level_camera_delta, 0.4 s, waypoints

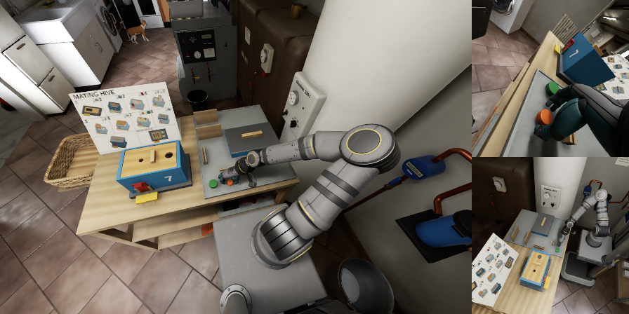R -28 664 332, 0 100 0, -99 0 10, 39, tips 13 13 104, 18 65 105, 3 65 106. Base. Camera 694, 0 82 58, 100 0 0

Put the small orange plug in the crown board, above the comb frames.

R500500500500500501490t500505500i500495500m500494499 B500501500
